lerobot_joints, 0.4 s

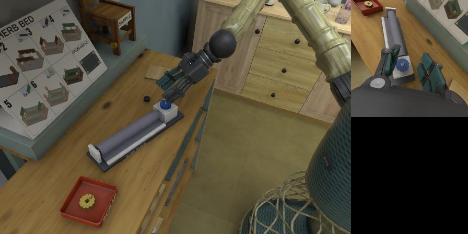R joints 137 61 49 131 64 45 63, 704 -205 119, 72 27 -65, 35 -94 0, 54. Torso joints 468. Camera 710 479 686, -4 -70 -71, -100 -1 8
{"j1.pos": 137.5, "j2.pos": 60.6, "j3.pos": 49.2, "j4.pos": 131.0, "j5.pos": 64.2, "j6.pos": 45.3, "j7.pos": 62.6, "grip.pos": 49, "t1.pos": 468.4}

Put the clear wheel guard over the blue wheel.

{"j1.pos": 140.7, "j2.pos": 67.7, "j3.pos": 46.8, "j4.pos": 134.2, "j5.pos": 61.0, "j6.pos": 56.4, "j7.pos": 69.0, "grip.pos": 67, "t1.pos": 468.8}
